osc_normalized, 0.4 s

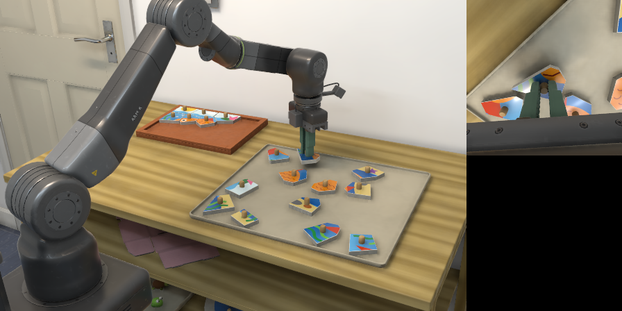R 689 -231 45, 0 0 -100, -54 -84 0, 11. Base. Camera -525 -791 683, 76 49 -44, 52 -85 -5

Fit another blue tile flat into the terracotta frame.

[0.032, 0.356, 0.226, 0.002, -0.006, 0.101, 0.87, 0.000, 0.000, 0.000]
